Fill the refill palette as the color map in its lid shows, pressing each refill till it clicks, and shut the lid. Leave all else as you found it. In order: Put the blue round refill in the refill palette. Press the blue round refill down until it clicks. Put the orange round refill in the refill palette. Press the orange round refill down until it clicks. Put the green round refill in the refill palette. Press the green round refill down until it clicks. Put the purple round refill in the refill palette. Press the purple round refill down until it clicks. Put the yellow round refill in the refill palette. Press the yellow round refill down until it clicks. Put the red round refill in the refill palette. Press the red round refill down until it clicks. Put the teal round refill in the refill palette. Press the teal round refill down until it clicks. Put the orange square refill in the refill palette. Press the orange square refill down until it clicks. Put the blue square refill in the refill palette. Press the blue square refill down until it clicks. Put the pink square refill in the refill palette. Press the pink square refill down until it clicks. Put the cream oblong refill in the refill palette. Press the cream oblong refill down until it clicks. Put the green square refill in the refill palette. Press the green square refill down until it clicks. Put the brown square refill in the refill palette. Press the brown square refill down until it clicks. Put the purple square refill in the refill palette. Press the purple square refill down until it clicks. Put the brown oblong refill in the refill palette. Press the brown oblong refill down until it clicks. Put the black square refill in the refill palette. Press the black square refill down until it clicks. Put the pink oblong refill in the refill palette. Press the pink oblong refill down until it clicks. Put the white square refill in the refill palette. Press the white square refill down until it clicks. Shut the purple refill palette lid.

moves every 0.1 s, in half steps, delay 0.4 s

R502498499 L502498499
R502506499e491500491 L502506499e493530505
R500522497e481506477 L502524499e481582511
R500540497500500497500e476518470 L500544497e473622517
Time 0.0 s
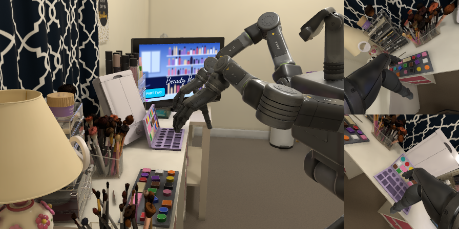C516 R525596631500600500403500476096t515488623i521606624m504606625r487607622l472604602e612503642 L524584528500600500597500524096t515512623i521394624m504394625r487393622l472396602e571547458

R499546498e479528471 L498550497500500497500e473630521
R502540499e486530473 L499540498e475620527
R504526499500500503500e495524472 L504526499500500503500e480596527
R506506498e497510475 L510506500e487548517
R504494499e498498487
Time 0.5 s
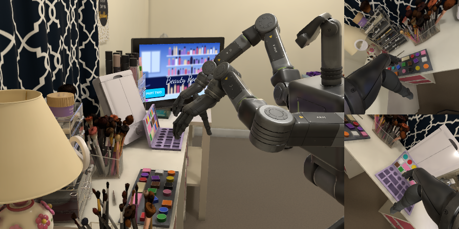C516 R525603631502600500403502476096t515488623i521606624m504606625r487607622l472604602e608504638 L523591528501600500597499524096t515512623i521394624m504394625r487393622l472396602e568562460

R504492499501500502500e496496498 L504492499
hold
hold
hold
Ri499500500m500496500
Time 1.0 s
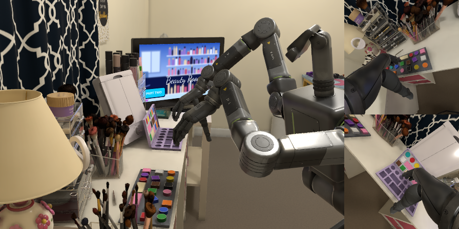C516 R525607631500600500403500476096t515488623i521606624m504606625r487607622l472604602e607508631 L524595528500600500597500524096t515512623i521394624m504394625r487393622l472396602e564581464

Ri497500500m500476497r500484501l500495502
Ri496500500m501450480r500456492l502471507
Ri495500500m502446456r502439465l506443491
R502498499m502467457r503454448l507443463
Rm501489475l504469455
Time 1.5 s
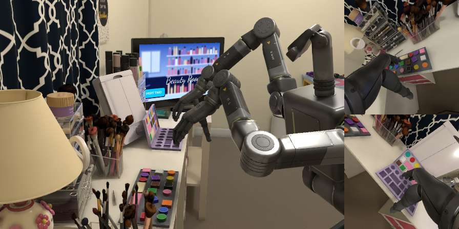C516 R525607631500600500403500476096t515488623i520606624m504603625r487606622l472604602e606508631 L524596528500600500597500524096t515512623i521394624m504394625r487393622l472396602e564581464

Rl500493469
Rm500499495l500500490
Rr500501496l501501495
Rr500501496
Rr500500498l501500498
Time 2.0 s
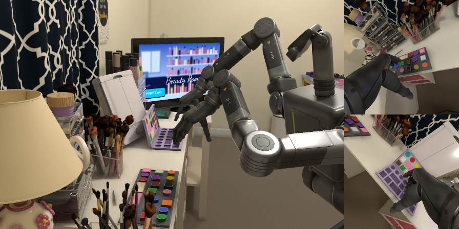C516 R525607631500600500403500476072t515488623i515605624m506544578r490539571l478538567e606508631 L524595528500600500597500524096t515512623i521394624m504394625r487393622l472396602e564581464

Rr500500499
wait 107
R502498496i500498501 L504498495
R498500484t500506502i500488502 L510496480e502494482
R496506466t500511501i500483501 L518492460e506482457
R492526444497500502500t500511501i500487500 L526486433e515464425
R489548427491500504500t500511500i500490500 L533482412e528448401
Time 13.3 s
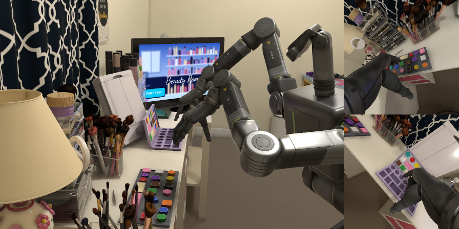C516 R525607631500600500403500476072t515488623i515605624m506543574r490540566l479539560e606508631 L524596528500600500597500524096t515512623i521394624m504394625r487393622l472396602e564581464

R488554418483500510500t500511500i500489500l500501500 L538482402e543440388
R488548418474500516500t500512500i500489500 L540482401e556438389
R489536422470498519500t500511500i500495500 L542480397e570436391
R492524430468496518500t499500500 L543480398e582438398
R491514433468496518500t500509499i501488498m500500499r500500499l500500499 L540480398e586456407
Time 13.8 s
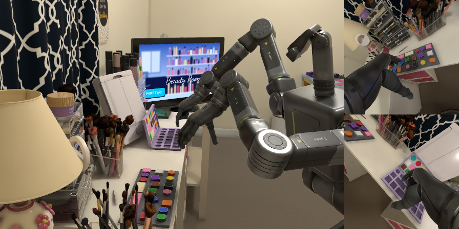C516 R523613620499600497403498476050t515501625i515587625m506543574r490540566l479539560e602511633 L529594515500600500597500524096t515512623i521394624m504394625r487393622l472396602e568574448

R491508435468498518500t500500499i500498500m500500501r499500500l500499500 L539480396e586484417
R492504437467498516500t501504500m500500501r499500500 L539482396
R489498437467496516500t500501500r500500501l500500501 L541480395
R490496434467496516500i500502500 L543484398
R490494431467496516500 L540482398
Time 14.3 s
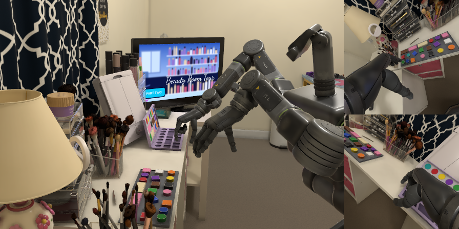C516 R519623599485594471405478478032t515513625i515575625m506543574r490540566l479539559e601536655 L539589488500600500597500524096t515512623i521394624m504394625r487393622l472396602e587559420

R487490420467496516500r500500499 L538482399
R486484412468496513500 L540482398e604512463
R486482404474498509500 L538484402
R484478398481502504500 L537482410
R483476397492506499500 L527488431
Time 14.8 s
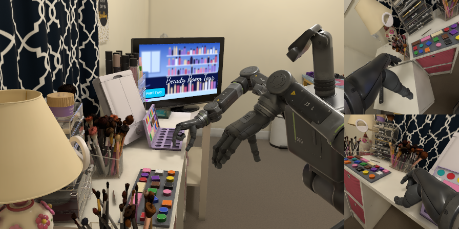C516 R516622581474578443410459484028t515517624i515576625m506543575r490540567l479539560e601567664 L550585461500600500597500524096t515512623i521394624m504394625r487393622l472396602e612563402

R484474398501508492500 L518490453
R485476400511510485500 L510494476
R486480404520512480500
R488482410525514480500
R490484421528514480500
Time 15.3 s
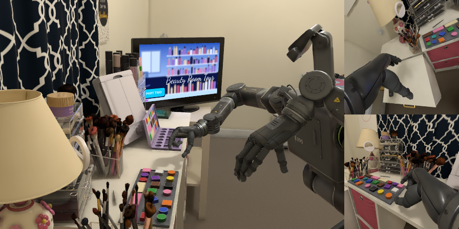C516 R511617554469563429413451494028t515517624i515576625m506543575r490540566l479539560e584586658 L559581437500600500597500524096t515512623i521394624m504394625r487393622l472396602e636567395

R493488429529514479500
R492490434528514480500e422474391
R492490434528514480500
R490492434529514482500
R491496433529512482500
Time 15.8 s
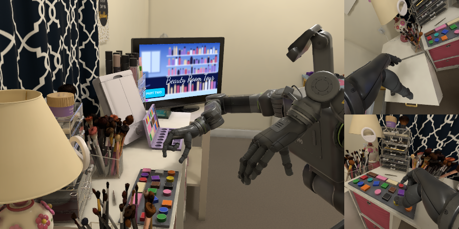C516 R508613530474579445406467497028t515517624i515576625m506543575r490540566l479539560e556592636 L560580433500600500597500524096t515512623i521394624m504394625r487393622l472396602e639567395

R492498430529512482500e464464378
R491500425529512482500e475454373
R489504419530510484500e487458364
R489510409527508486500e502472358
R490522399522508487500e516486354
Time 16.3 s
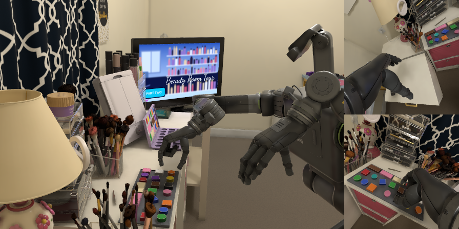C516 R506612513485594470401485502028t515517624i515576625m506543575r490540566l479539560e539585605 L560581433500600500597500524096t515512623i521394624m504394625r487393622l472396602e639567395

R490536404516506491500e526498368
R491548415508502497500e529508396
R494546447e522514438
R497542475e512518469
R498526494
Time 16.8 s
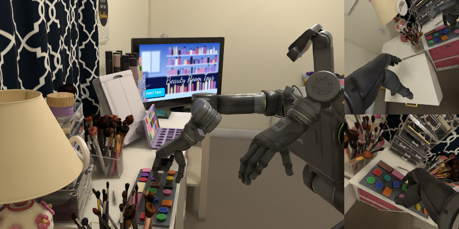C516 R503616490499600496400499509028t515517624i515576625m506543575r490540566l479539560e538576569 L560580433500600500597500524096t515512623i521394624m504394625r487393622l472396602e639567395

hold
hold
hold
hold
hold
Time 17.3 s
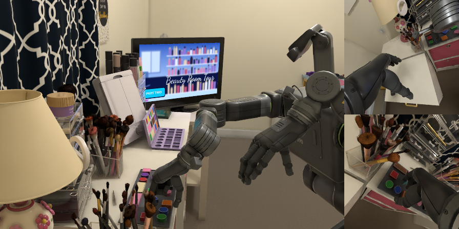C516 R502627477501600500400501510028t515517624i515576625m506543575r490540566l479539560e543579553 L560580433500600500597500524096t515512623i521394624m504394625r487393622l472396602e638567395

R501496504 L502496503
L503494505
R502496503
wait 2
R499508506
R497518507 L500498503
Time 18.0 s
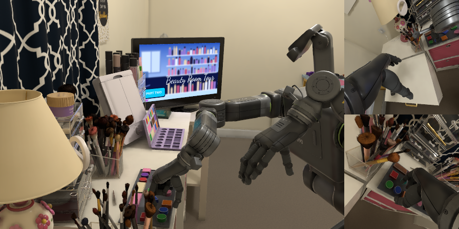C516 R502627477500600500400500510028t515517624i515576625m506543575r490540566l479539560e542579553 L560580433500600500597500524096t515512623i521394624m504394625r487393622l472396602e638567395

R499522506
R501516504t500503500i500498500
R501510502t500508500i500492500
Rt500512500i500488500
R501500502t500511500i500490500
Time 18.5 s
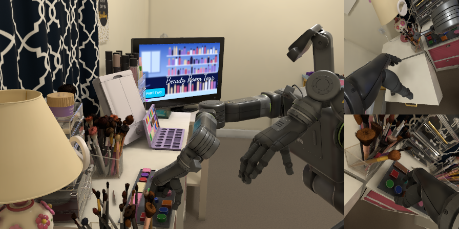C516 R502629477500600500400500510028t515517624i515576625m506543575r490540566l479539560e542580554 L560580434500600500597500524096t515512623i521394624m504394625r487393622l472396602e638567395

Rt500503499i500496499m500500499l500500499
Rt501506498i501494498m500500497r500500497l501500497
hold
R502494503t500507499m500500497r500500497l501500497
R502476503i500495499m500500497r500500497l500500498
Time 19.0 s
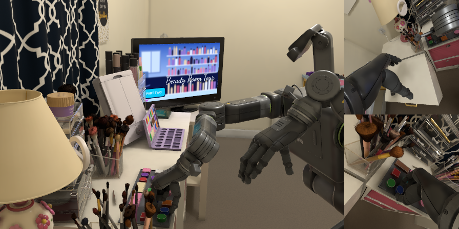C516 R502632477500600500400500510014t515526625i515566626m506543575r490540566l479539560e542581554 L560580434500600500597500524096t515512623i521394624m504394625r487393622l472396602e638567395

R501456509m500500497l500500498
R500446534m500500497r500500497l500500498
R502450565
R502468592t501505499i501494499m500500497r500501498l500501498e475484589
R501486605e479492601
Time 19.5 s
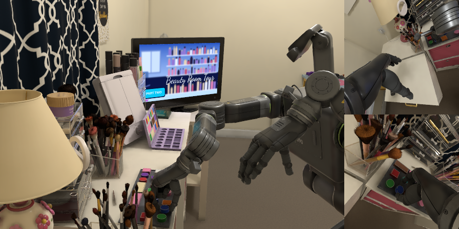C516 R501629478500600500400500510013t515527624i515566625m506544570r490540561l479539556e542581554 L560580434500600500597500524096t515512623i521394624m504394625r487393622l472396602e638567395

R500498610e486502604
R502500609m500501498r500501499l500501499e494506605
R501500612e501504605
R503498611500500500500e508502605
R501498612r499501499e516502604
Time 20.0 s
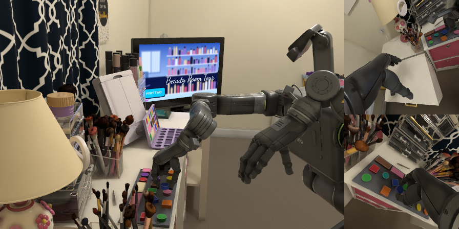C516 R501621495500600500400500510013t515527624i515566625m506544566r490540559l478540553e537576573 L560580434500600500597500524096t515512623i521394624m504394625r487393622l472396602e638567395

R500498610501500502500e523502601
R500500610e531500598
R501500612e538500598
R502498609e544500596
R502498609e551500592
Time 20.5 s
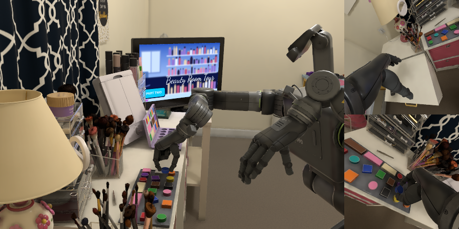C516 R501621528499600499400499510013t515527624i516566625m506545564r490542557l478541552e538577602 L560580434500600500597500524096t515512623i521394624m504394625r487393622l472396602e638567395

R500498610e558498589
R500498610501500502500e565498584
R502498609e569498579
R502498609e572496574
R502500609e576496566
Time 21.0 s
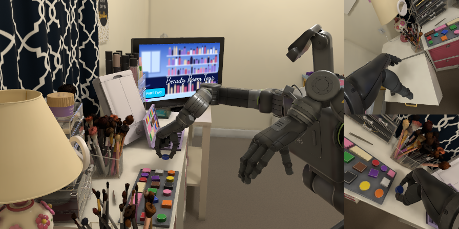C516 R501621557499600500400499510013t515527624i516566625m506545564r490542557l478541552e549577628 L560580434500600500597500524096t515512623i521394624m504394625r487393622l472396602e638567395

R500496610
R502498609
R502500609501500502500
R501498608
R500496610
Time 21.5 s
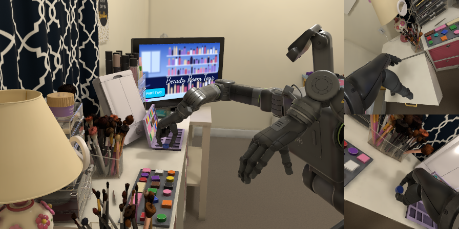C516 R501621586498600500400498510013t515527624i516566625m506545564r490542557l478541552e568577649 L560580434500600500597500524096t515512623i521394624m504394625r487393622l472396602e638567395

R502498609
R503498608500500503500
R502498609
R502498609
R502496609e534500510
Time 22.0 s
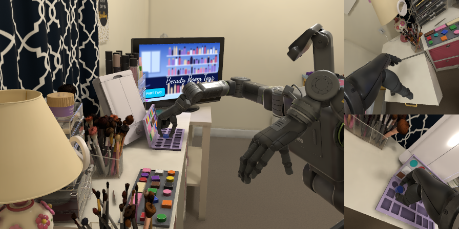C516 R500621616497600500400497509013t515527624i516566625m506545564r490542557l478541552e588575661 L560580434500600500597500524096t515512623i521394624m504394625r487393622l472396602e639567395

R502498606e529504506
R501498608
R501498608501502502500
R499510594
R493524579
